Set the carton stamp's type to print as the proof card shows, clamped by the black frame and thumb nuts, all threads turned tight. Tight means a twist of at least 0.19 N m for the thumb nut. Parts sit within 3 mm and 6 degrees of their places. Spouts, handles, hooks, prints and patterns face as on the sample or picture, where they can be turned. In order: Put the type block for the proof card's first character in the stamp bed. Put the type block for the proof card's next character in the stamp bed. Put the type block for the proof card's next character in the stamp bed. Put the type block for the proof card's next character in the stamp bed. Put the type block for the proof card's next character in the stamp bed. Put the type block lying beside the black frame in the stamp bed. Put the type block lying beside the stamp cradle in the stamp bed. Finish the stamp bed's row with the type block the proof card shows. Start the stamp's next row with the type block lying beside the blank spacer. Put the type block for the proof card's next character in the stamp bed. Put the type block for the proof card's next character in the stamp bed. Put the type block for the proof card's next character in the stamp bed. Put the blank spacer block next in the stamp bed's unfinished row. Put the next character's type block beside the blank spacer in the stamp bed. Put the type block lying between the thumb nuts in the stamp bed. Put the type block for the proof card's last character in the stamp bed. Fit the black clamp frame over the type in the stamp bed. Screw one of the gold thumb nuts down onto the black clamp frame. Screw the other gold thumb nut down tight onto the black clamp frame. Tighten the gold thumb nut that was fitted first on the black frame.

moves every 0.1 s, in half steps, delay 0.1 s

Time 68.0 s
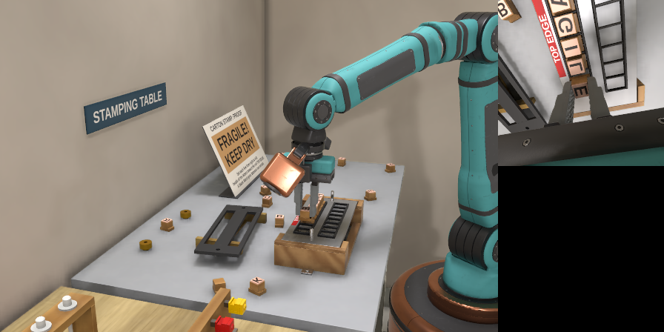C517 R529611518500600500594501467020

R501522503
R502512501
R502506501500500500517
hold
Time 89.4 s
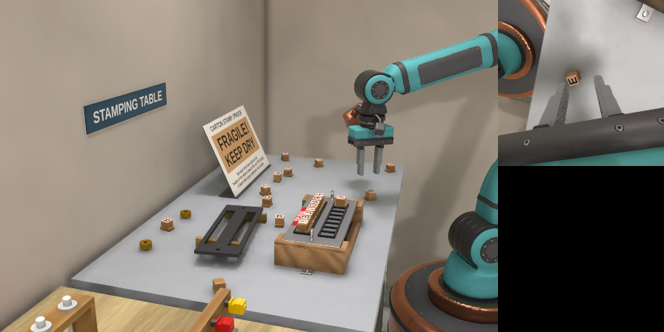C517 R581613593500600499404500474037

R510528515
hold
R502504501502498501500
hold
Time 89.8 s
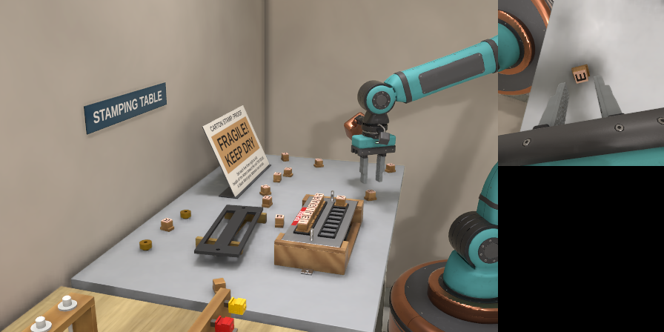C517 R583619597500600499405500470037

hold
R502498501500500500500
R502506501
R501524498500498500500
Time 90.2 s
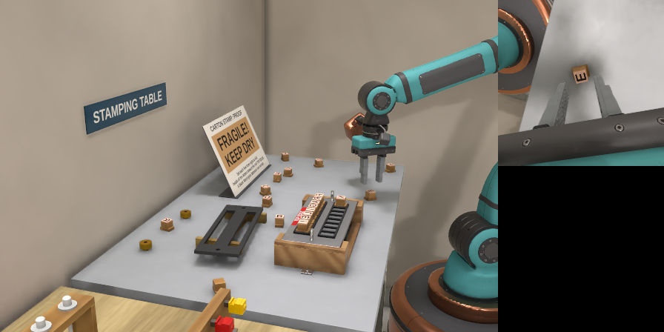C517 R583619597500600500405500469037

R501540498500496500500
R501550498
R503546499
R503532499
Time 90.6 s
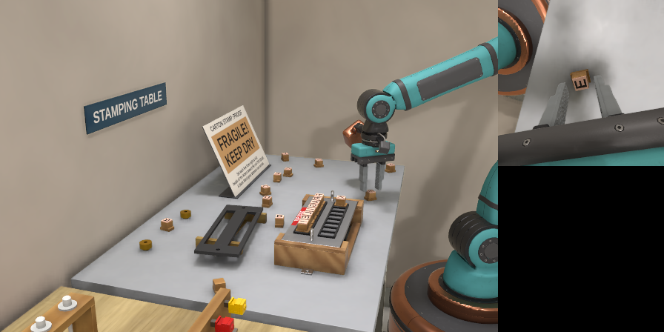C517 R583626597500600500405500468037

R503518499
hold
hold
hold
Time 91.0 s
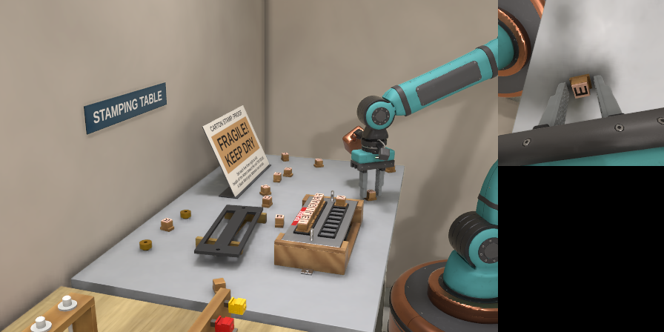C517 R583629597500600500405500468037

R502498501500500500477
hold
hold
hold
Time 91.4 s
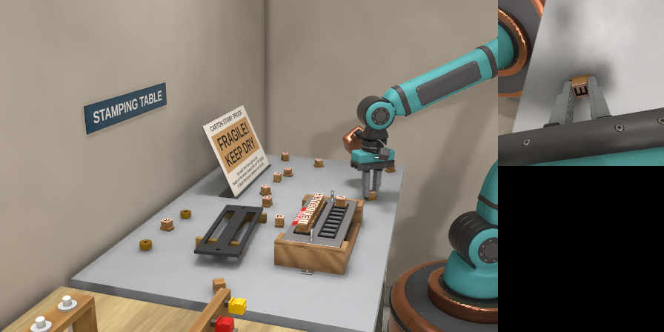C517 R583629597500600500405500468020

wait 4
R501500498
hold
hold
hold
R500478496
R495452488500502500500
R478416461500512500500
R462394431500526500500
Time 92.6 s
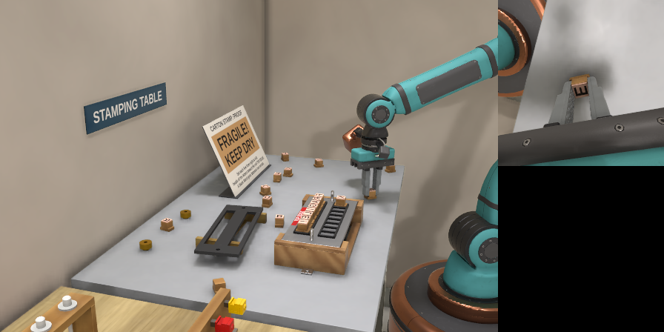C517 R583627596500600500405500468020

R443390400500540500500
R430398379498548499500
R420420363498554499500
R414442353498556499500
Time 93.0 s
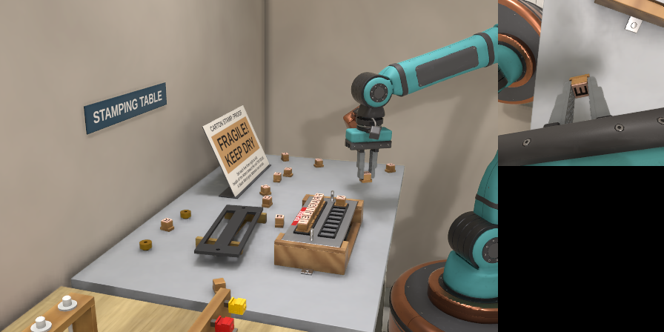C517 R575610583500600501401500486020

R413466347498556499500
R415484348497554501500
R425500363497546501500
R437514386497534501500
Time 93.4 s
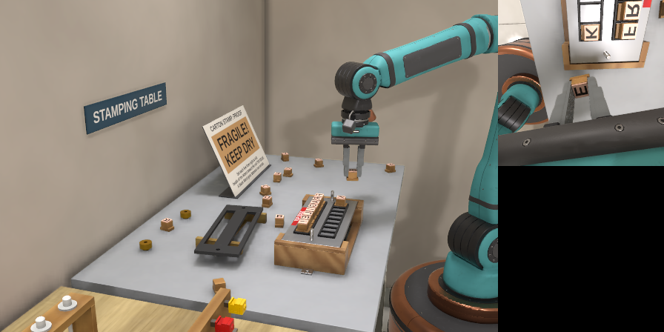C517 R561602559500600501402500517020

R457524421497520501500
R475528454
R490522481
hold
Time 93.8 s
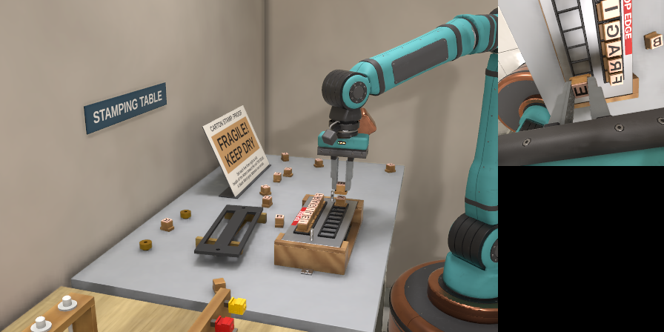C517 R552606544500600500405500532020

hold
hold
hold
hold
hold
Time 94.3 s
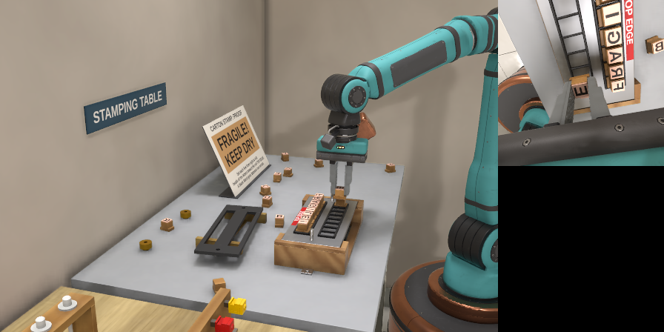C517 R552607543500600500405500532020

R500510500
R500524500500502500500
R500534500
R502534501
R501528503
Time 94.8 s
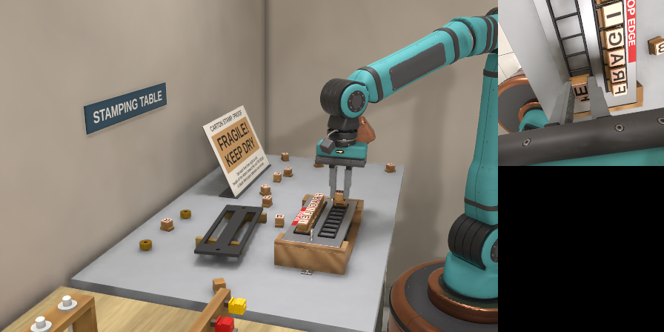C517 R552611543500600500406500533020

R503522504
R504514502
R502506501500500500517
hold
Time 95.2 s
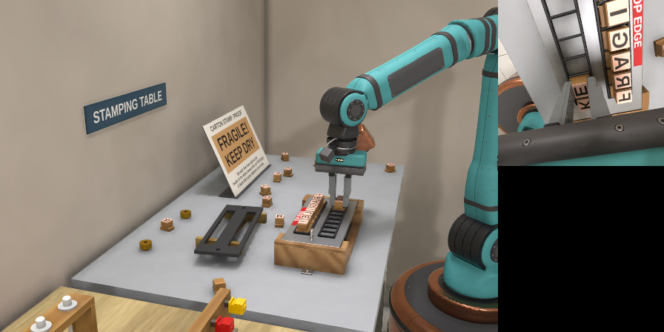C517 R552615543500600500406500533020

hold
hold
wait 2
R501478503
R500454509500498500500
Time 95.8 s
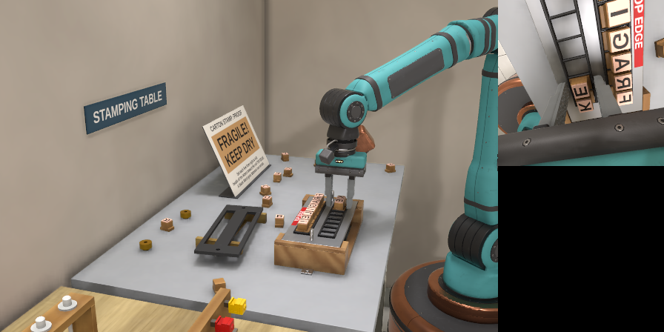C517 R552615543500600500406500533037

R492430535503490499500
R484420567505478498500
R471436607513456498500
R461460641519436499500
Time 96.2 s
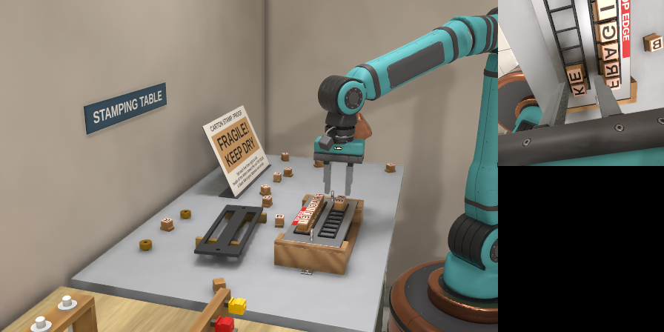C517 R550607547500600501404500529037

R455482665523422499500
R452494674527416501500
R450500678527412506500
R447502676527410508500
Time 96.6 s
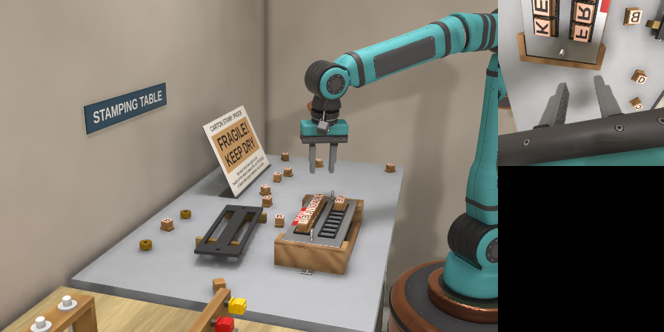C517 R543602571499599511401500490037

R446506678527410513500
R445510675525410516500
R444518672523412520500
R444524668522412521500
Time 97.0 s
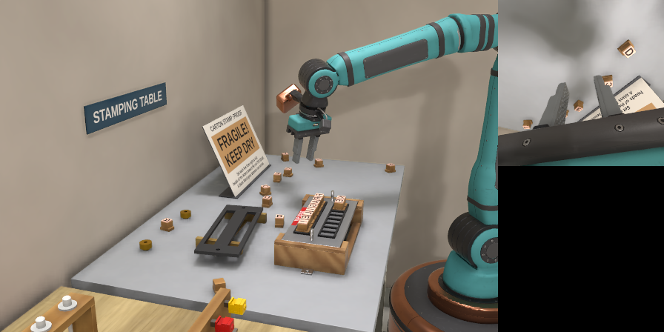C517 R534603599485597520418500442037

R446534660519416524500
R449542650515422522500
R459550628510440519500
R466552603508460514500
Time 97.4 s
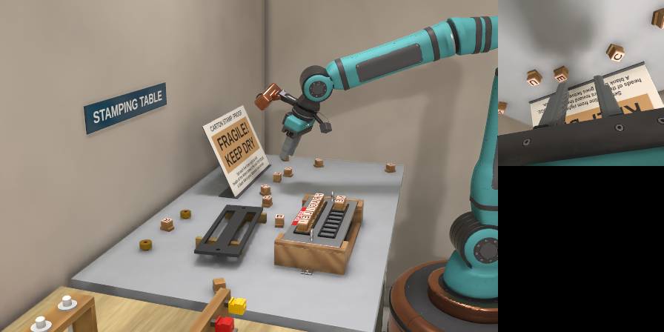C517 R525608625465592517454499411037

R480550569504480509500
R489542540
R497524519
hold
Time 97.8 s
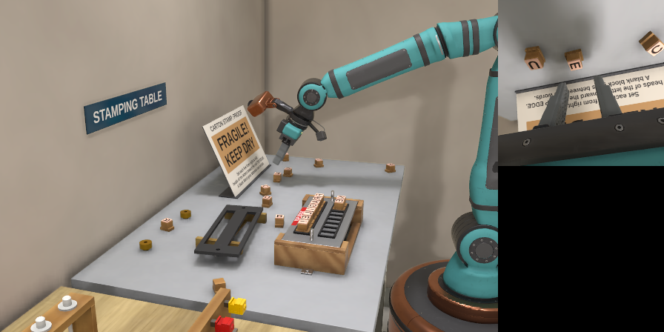C517 R520616639457589513471500404037

hold
hold
hold
R501516498
R501534498
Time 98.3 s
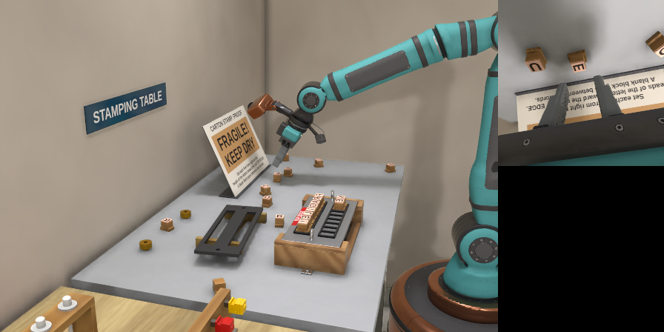C517 R520618640457589513471500404037

R501550498
R502552501
R502538501
R503524499
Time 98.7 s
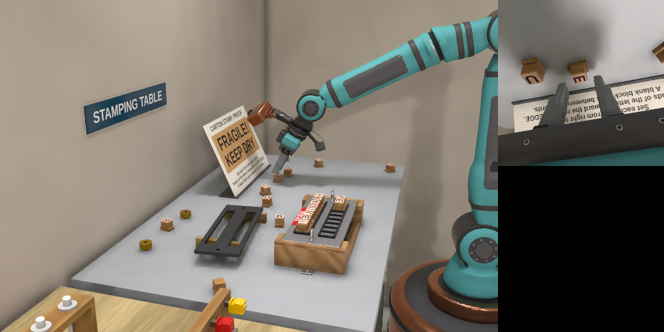C517 R520625640457589513471500404037

hold
hold
hold
R502500501500498500477
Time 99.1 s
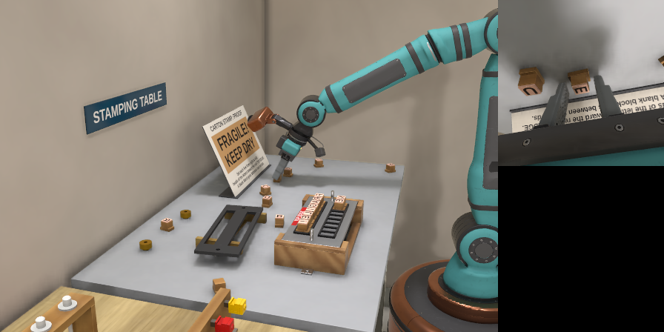C517 R520628640457589513471500404037

hold
hold
hold
R501498498
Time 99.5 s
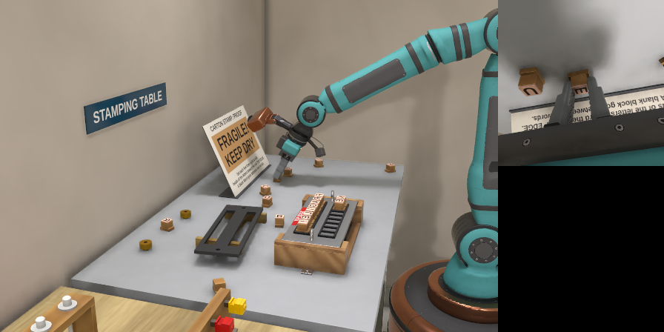C517 R520628640457589513472500404020

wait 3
R503478495
R505456487
R512424457502490501500
R521402420502476501500
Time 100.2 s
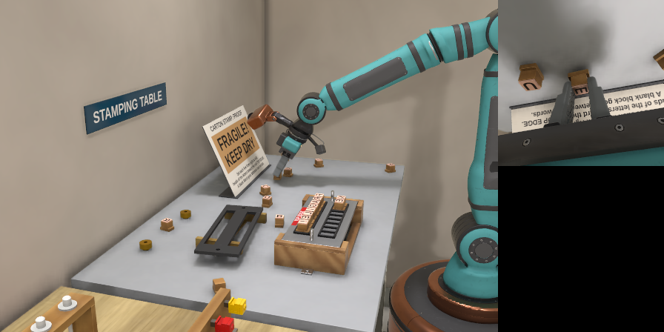C517 R520625638457589512472500404020

R532400383500454500500
R538412356500436500500
R543430339497424501500
R546444329497418501500
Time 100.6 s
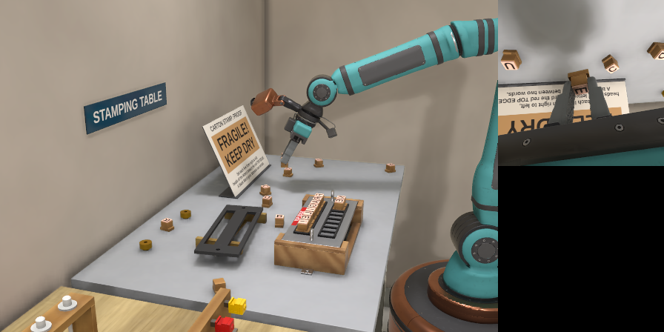C517 R525610620455589503497501400020

R549458324497416501500
R550468322497414501500
R551476320496416498500
R553484321496416498500
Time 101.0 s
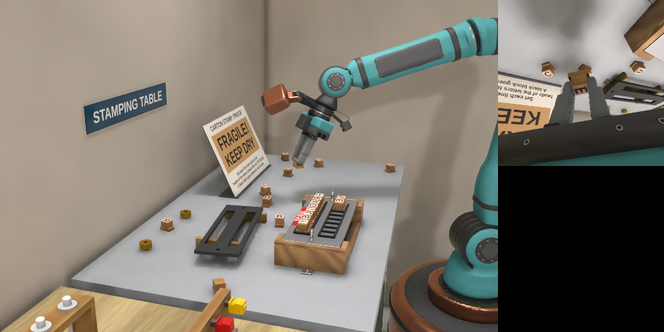C517 R532603592458589482542502409020

R554490322496416498500
R556494323496416498500
R555496325496420498500
R553500333496426498500
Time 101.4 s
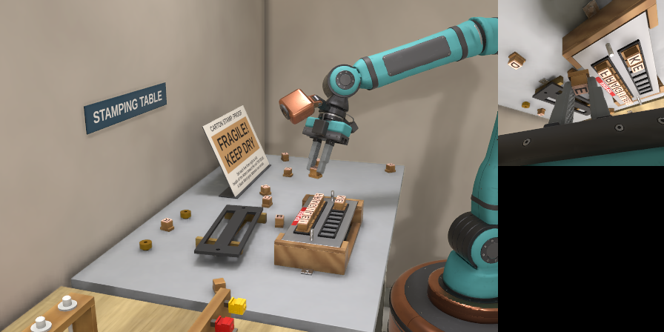C517 R541601563472590466578501438020

R546508354497442501500
R539516380497462501500
R526524419497480501500
R517526452
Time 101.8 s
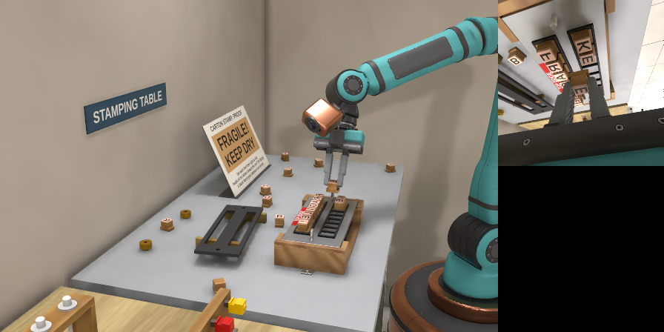C517 R548603540483589458594501465020

R507520479498496499500
R504510493
hold
hold
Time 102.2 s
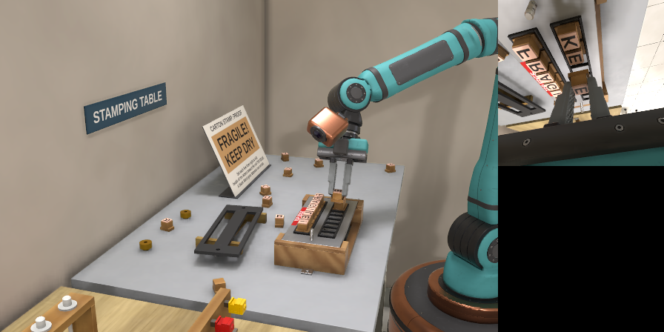C517 R549606536485589457595500467020

hold
R502512501
R501526498
R501536498
R501536498
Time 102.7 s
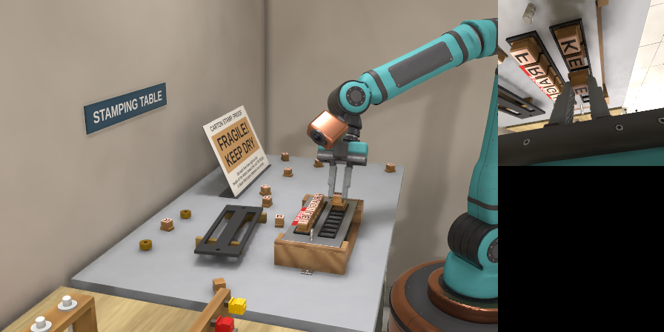C517 R549609536485589457594500467020

R502530501
R502522501
R502514501
R502510501500500500517
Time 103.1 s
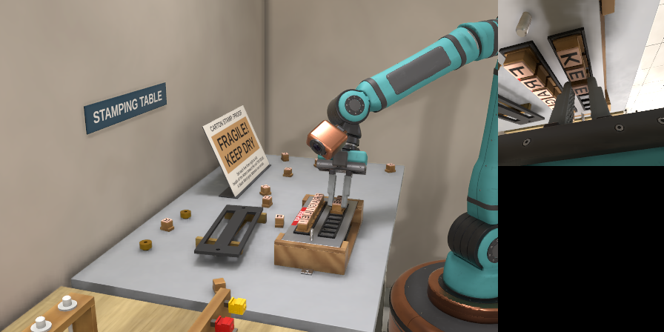C517 R549613536485589457595500467020

hold
hold
hold
hold
hold
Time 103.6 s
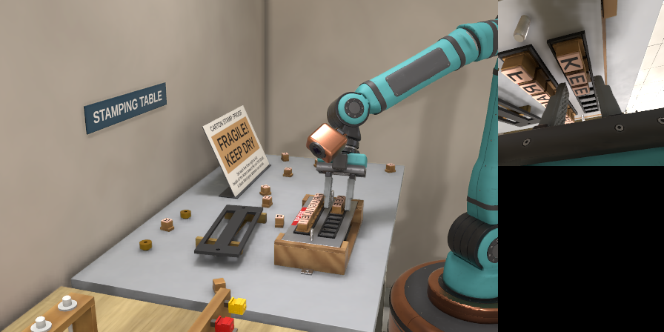C517 R549615536485589457595500467037

R504476505
R509454516500502500500
R527432551503512499500
R545424589505526498500
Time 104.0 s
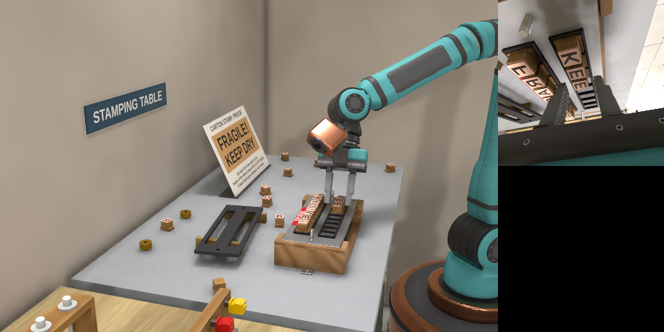C517 R550611537485589457594500467037

R563432626509550496500
R573448650513572493500
R580464662515590490500
R581476668514600487500
